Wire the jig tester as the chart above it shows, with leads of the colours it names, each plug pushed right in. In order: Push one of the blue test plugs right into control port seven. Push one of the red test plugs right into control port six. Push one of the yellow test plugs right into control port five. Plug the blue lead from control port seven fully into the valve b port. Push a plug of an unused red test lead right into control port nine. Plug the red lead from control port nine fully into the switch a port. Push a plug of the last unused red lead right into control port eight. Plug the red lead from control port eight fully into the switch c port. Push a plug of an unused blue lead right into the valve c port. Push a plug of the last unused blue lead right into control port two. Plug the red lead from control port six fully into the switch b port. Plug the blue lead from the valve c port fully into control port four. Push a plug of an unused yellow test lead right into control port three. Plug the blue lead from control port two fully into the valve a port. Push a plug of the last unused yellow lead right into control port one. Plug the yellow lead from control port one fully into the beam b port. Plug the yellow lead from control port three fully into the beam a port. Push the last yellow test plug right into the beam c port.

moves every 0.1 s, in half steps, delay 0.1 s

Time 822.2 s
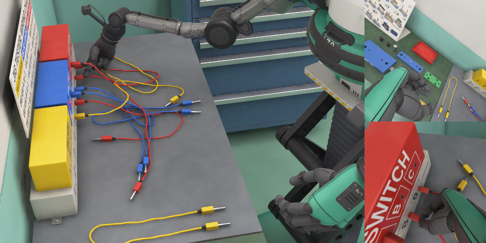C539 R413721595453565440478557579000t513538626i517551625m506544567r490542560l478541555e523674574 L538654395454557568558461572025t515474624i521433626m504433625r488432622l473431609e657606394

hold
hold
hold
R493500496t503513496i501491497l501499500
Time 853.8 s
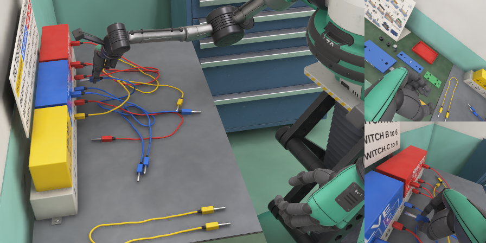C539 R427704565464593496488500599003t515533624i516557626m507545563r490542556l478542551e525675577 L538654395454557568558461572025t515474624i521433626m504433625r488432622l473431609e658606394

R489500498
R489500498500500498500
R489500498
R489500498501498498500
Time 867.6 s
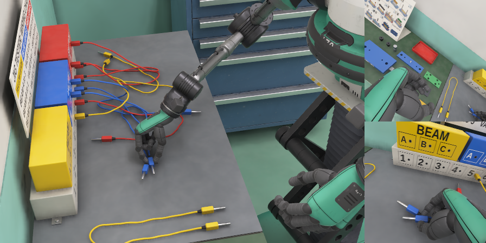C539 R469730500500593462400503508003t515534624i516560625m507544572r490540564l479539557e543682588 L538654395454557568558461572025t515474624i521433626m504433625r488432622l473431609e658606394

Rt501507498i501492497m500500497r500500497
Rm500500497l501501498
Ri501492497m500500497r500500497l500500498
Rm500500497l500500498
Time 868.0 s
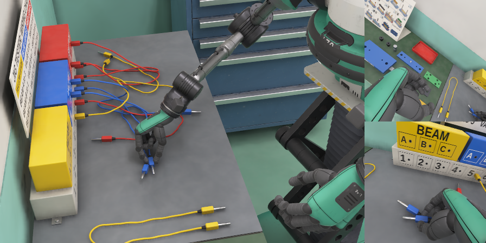C539 R469730500500593462400503508003t515534624i516559625m507544568r491540561l479540555e543682588 L538654395454557568558461572025t515474624i521433626m504433625r488432622l473431609e658606394

hold
Rm500500497r499501498l500501498
hold
hold
Rm500501498r500501499l500501499
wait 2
Rr500501499
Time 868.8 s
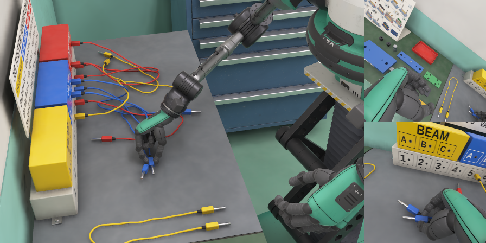C539 R469730500500593462400503508004t515534624i516559625m507545563r490542556l478542551e543682588 L538654395454557568558461572025t515474624i521433626m504433625r488432622l473431609e658606394

hold
hold
hold
hold
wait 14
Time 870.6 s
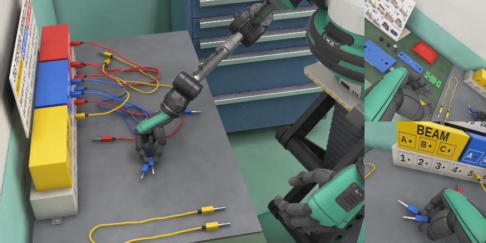C539 R469730500500593462400503508004t515534624i516559625m507545563r490542556l478542551e543682588 L538654395454557568558461572025t515474624i521433626m504433625r488432622l473431609e658606394

hold
hold
hold
hold
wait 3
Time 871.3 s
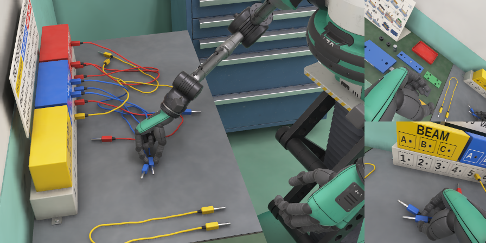C539 R469730500500593462400503508004t515534624i516559625m507545563r490542556l478542551e543682588 L538654395454557568558461572025t515474624i521433626m504433625r488432622l473431609e658606394

Ri501492498r500501499
Rt500504499i501495499m500499502r500500501l501499501
Rt500498500i500502500m499500504r500499506l501498505
Rt500494500i500507500m499497508r500498505
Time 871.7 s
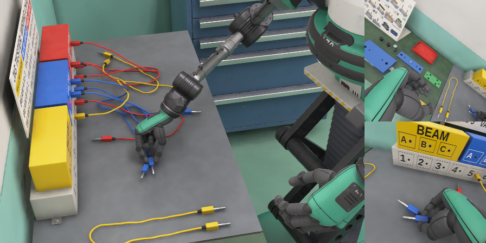C539 R469730500500593462400503508004t515533624i516559625m507545564r490542557l479541552e543682588 L538654395454557568558461572025t515474624i521433626m504433625r488432622l473431609e658606394

Rt500493500i499507500m499499509r500498508
Ri499507500r500499505
Ri499506501r500500504l500500502
R500488500498502500500m500500502
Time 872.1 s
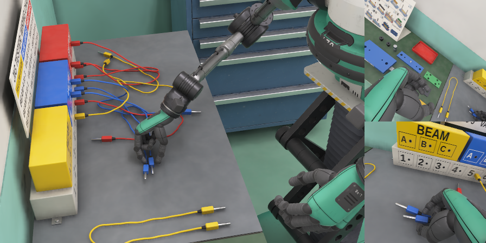C539 R469730500500593462400504508014t515527624i515567625m506544573r490540565l479540556e543682588 L538654395454557568558461572025t515474624i521433626m504433625r488432622l473431609e658606394

R500476498494506499500t500500501i499501500
R497474497486512501500i500498500l500500502e507500504
R496480491480518503500t500501500e516508498
R496488484476522504500e524518490
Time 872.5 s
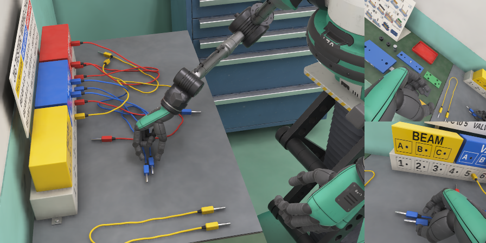C539 R468726499496589455401503516014t515526625i515568626m506543574r490540566l479540559e544682588 L538654395454557568558461572025t515474624i521433626m504433625r488432622l473431609e658606394

R496494483476522504500l500499501e528524481
R497498488484516504500e521516485
R499500494
hold
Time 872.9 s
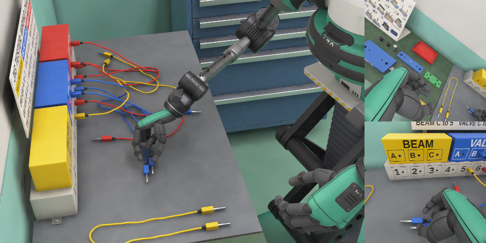C539 R468724496489583446403504526013t515527624i515567626m506543574r490540566l478539560e548686586 L538654395454557568558461572025t515474624i521433626m504433625r488432622l473431609e658606394

hold
hold
R499500486504488499500
R497502470510474500500
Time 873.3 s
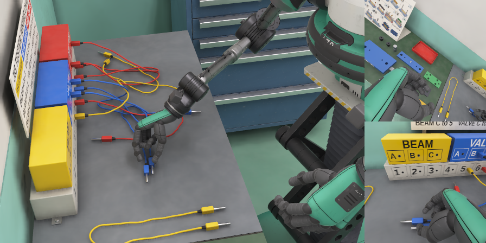C539 R468725495490584446403504523013t515527624i515567626m506543574r490540566l478539560e547685585 L538654395454557568558461572025t515474624i521433626m504433625r488432622l473431609e657606394

R495502462514466499500
R495504462514466499500
R495508464514466499500
R496512468512468499500
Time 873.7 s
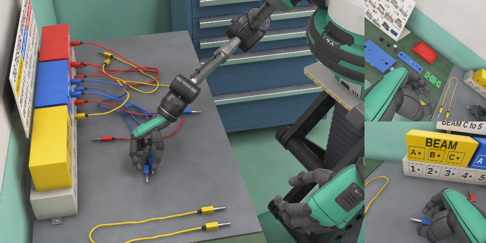C539 R467726489501588453400503503013t515527624i515567626m506543574r490540566l478539560e540683583 L538654395454557568558461572025t515474624i521433626m504433625r488432622l473431609e658606394

R498518476508478500500
R500522484
R502518491
hold
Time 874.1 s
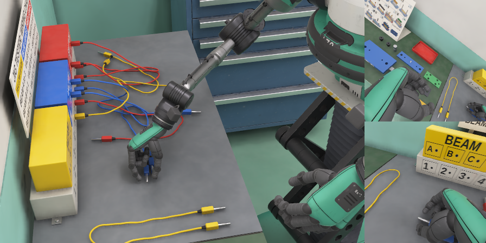C539 R467730484508590458401504491013t515527624i515567626m506543574r490540566l478539560e535682579 L538654395454557568558461572025t515474624i521433626m504433625r488432622l473431609e658606394

hold
Rt500502500i500496499
Rt500504500i500494500
hold
Rt500504500i500496500
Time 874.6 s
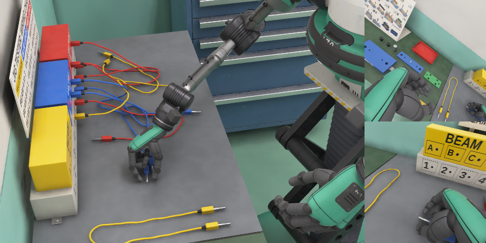C539 R467730484507590458400504491010t515529624i515564625m506543574r490540566l478539560e536683579 L538654395454557568558461572025t515474624i521433626m504433625r488432622l473431609e658606394

Rt500503500i501494500
Rt500503500i501494500
Rt500503500i501495500
Rt499504500i500494500
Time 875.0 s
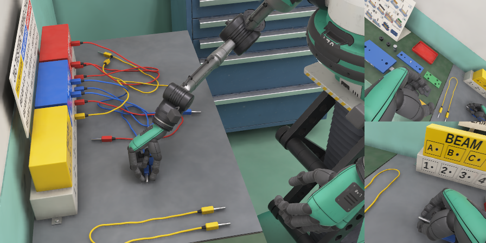C539 R467730484507590458400504491003t515533624i516558626m506543574r490540566l478539560e536683579 L538654395454557568558461572025t515474624i521433626m504433625r488432622l473431609e658606394

Ri500494499
Rt500504500
R501500498t501500500
R502500489t501505499i501495499m500500499r500500499l501500499
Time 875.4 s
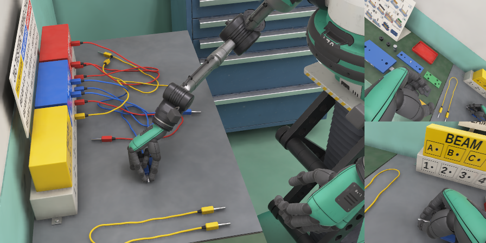C539 R467730484507590458400504491000t515536624i517551625m506543574r490540566l478539560e536683578 L538654395454557568558461572025t515474624i521433626m504433625r488432622l473431609e658606394

R504500481t501506498i501495499m500500497r500500497l501500497
R502500475t500504499
R502500473t500503499i501496499m500500497r500500497
R502498473t500504499i501496498m500500497r500500497l500500498
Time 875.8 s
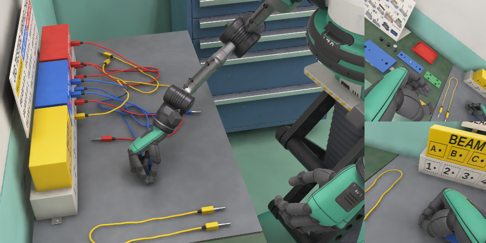C539 R467730481507590458400504491000t516539624i517549625m506543572r490540564l479539558e536684576 L538654395454557568558461572025t515474624i521433626m504433625r488432622l473431609e658606394

R503498477t500505499
R503500485t500501500i499500500m500500499r500500499
Rt500494500i498510501m500500503r500500502l500500502
Rt500489500i498516500m500500505r500499503l500500503
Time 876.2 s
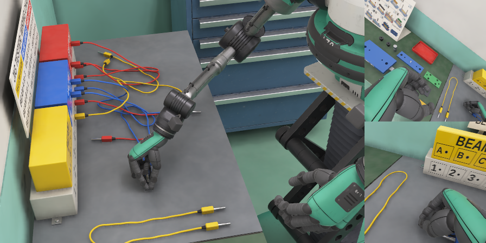C539 R468730476507590458400504491000t515539624i517550625m506543569r490540561l479539556e535685572 L538654395454557568558461572025t515474624i521433626m504433625r488432622l473431609e658606394

Rt500489500i498515500r500500502
Ri499510500r500500502l500500502
Rr500500502
hold
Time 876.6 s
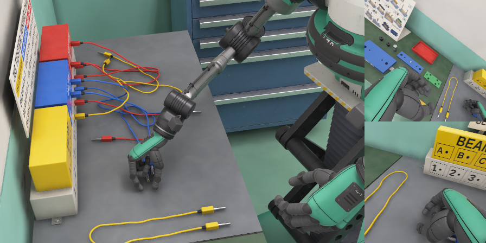C539 R468730476507590458400504491012t515528624i515566626m506543574r490540564l479539559e535685572 L538654395454557568558461572025t515474624i521433626m504433625r488432622l473431609e658606394

R500498502
R499498513
R497500523
R497500530
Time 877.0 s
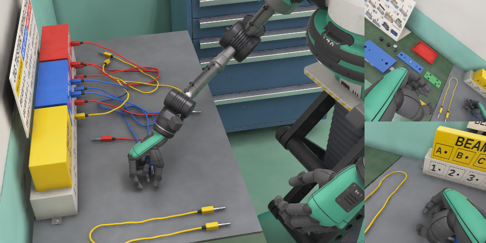C539 R468730478507590458400504491013t515527624i515566626m506543574r491540565l479539559e535685572 L538654395454557568558461572025t515474624i521433626m504433625r488432622l473431609e658606394

R499500529
R498498527
R498500525
R498500517
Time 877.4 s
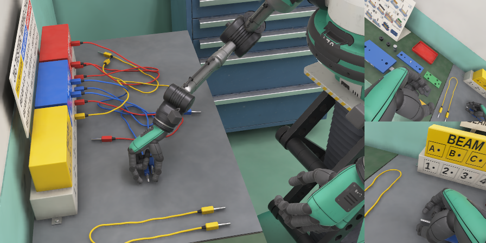C539 R467730483507590458400504491013t515527624i515566626m506543574r491540565l479539559e536683577 L538654395454557568558461572025t515474624i521433626m504433625r488432622l473431609e658606394

hold
hold
hold
R489498498
R482498500502502500500
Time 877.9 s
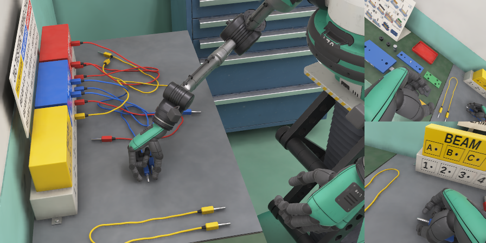C539 R467730485507590458400504491013t515527624i515566626m506543574r491540565l479539559e536683579 L538654395454557568558461572025t515474624i521433626m504433625r488432622l473431609e658606394

R478498501502514500500e495502487
R482500502500528500500e505512480
R486498501500536502500e514518474
R488498503500538502500
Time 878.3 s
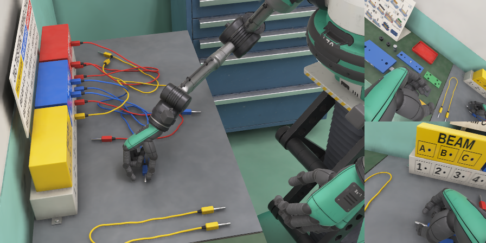C539 R462730485500591458400504507013t515527624i515566626m506543574r491540565l479539559e536685575 L538654395454557568558461572025t515474624i521433626m504433625r488432622l473431609e657606394

R489500505500538500500
R491502506500536500500
R493500504500526500500
R497500503502516500500
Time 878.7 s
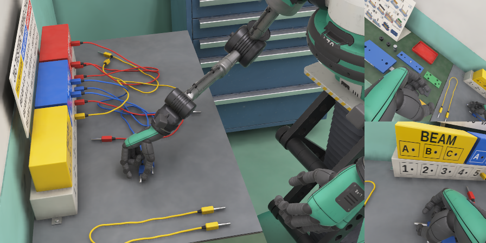C539 R460730486491590458404503528013t515527624i515566626m506543574r491540565l479539559e539687570 L538654395454557568558461572025t515474624i521433626m504433625r488432622l473431609e658606394

R503500503502508500500
R509500502
hold
hold
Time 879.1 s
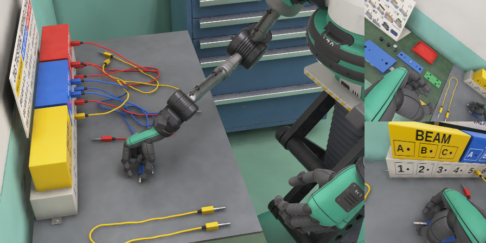C539 R461730486489591460406503533013t515527624i515566626m506543574r491540565l479539559e540688568 L538654395454557568558461572025t515474624i521433626m504433625r488432622l473431609e658606394

hold
R503498505500490500500
R505498513498478500500
R504500517498472500500
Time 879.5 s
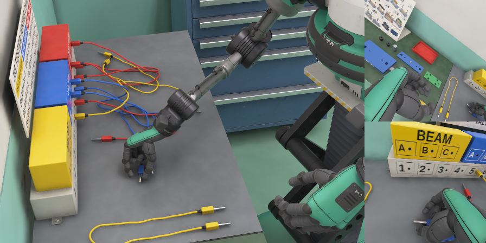C539 R461730487491591459404503529013t515527624i515566626m506543574r491540565l479539559e540688569 L538654395454557568558461572025t515474624i521433626m504433625r488432622l473431609e658606394

R502500518498472500500
R500498516500474500500
R500498516500476500500
R500500516500484500500
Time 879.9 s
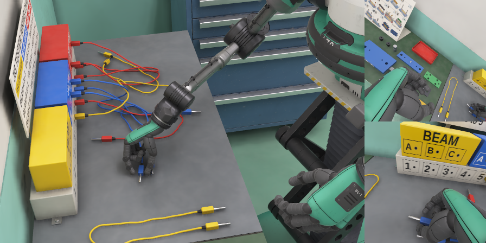C539 R462730490499591458401503511013t515527624i515566626m506543574r491540565l479539559e539685577 L538654395454557568558461572025t515474624i521433626m504433625r488432622l473431609e658606394

R500500518
hold
hold
hold
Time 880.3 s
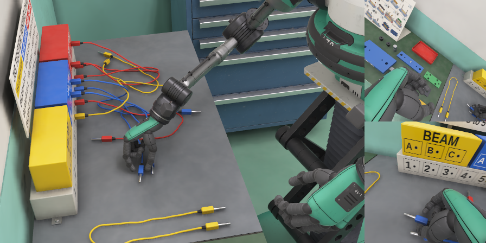C539 R462730493501591457400503506013t515527624i515566626m506543574r491540565l479539559e538683581 L538654395454557568558461572025t515474624i521433626m504433625r488432622l473431609e658606394

Rt500504500i500495500
hold
Rt500504500i500494500
Rt500504500i501494500
Ri501494500
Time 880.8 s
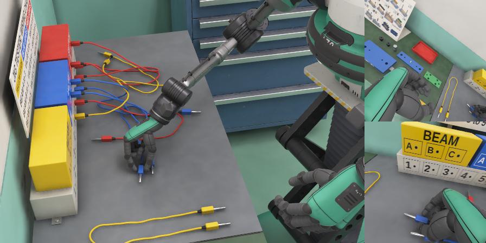C539 R462730493501591458400503506006t515531624i516560626m506543574r491540565l479539559e538683581 L538654395454557568558461572025t515474624i521433626m504433625r488432622l473431609e658606394

Rt500503500i501494500
Ri500496499
Rt501509497i502490496m500500498r500501499l500500499
Rt501515495i502485493m500500497r500500497l501500497
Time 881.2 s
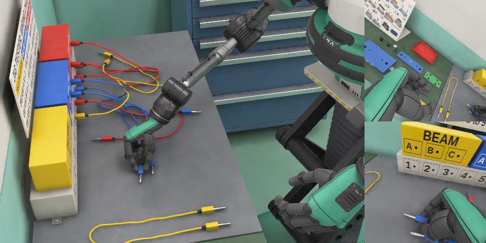C539 R462730493501591458400503506004t515531625i516557626m506543574r491540565l479539559e538683581 L538654395454557568558461572025t515474624i521433626m504433625r488432622l473431609e658606394

Rt502517494i503484493m500500497
Rt502517494i503484493m500500497r500500497
Ri503484494m500500497r500500497l501501498
Rm500500497l501501498
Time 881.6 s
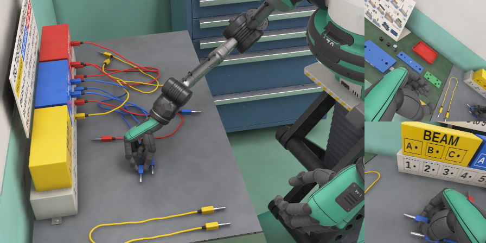C539 R462730493501591458400503506002t515533624i517556625m506544570r491540562l479539556e538683581 L538654395454557568558461572025t515474624i521433626m504433625r488432622l473431609e658606394

Rm500500497r500500497l500500498
Rt502516495i502483493m500500497r499500497l500500498
R500496502
R500476502500502500500m500500497r500501498l500501498e492492508
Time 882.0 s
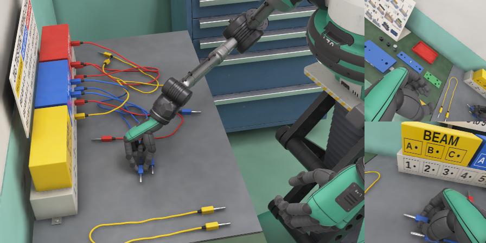C539 R462730493501591458400503506002t515533624i516557625m506544567r490540559l479540554e538683581 L538654395454557568558461572025t515474624i521433626m504433625r488432622l473431609e658606394

R499456502500510500500
R496450501498530499500
R492458500497550497500m500501498r499501499l500501499
R484468500497562495500
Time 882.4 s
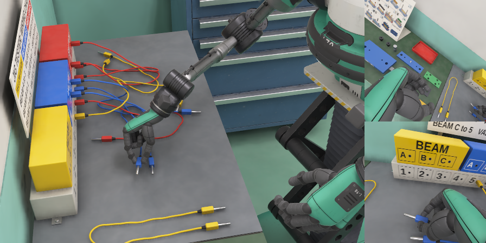C539 R462722493495590457402504519002t515533624i516557625m506544565r491541557l479540552e538683581 L538654395454557568558461572025t515474624i521433626m504433625r488432622l473431609e658606394

R475476500497564495500e496520431
R469486499497564497500r500502499l500501499e488514425
R467492500497564497500e486510419
R465498500497566495500e485504411
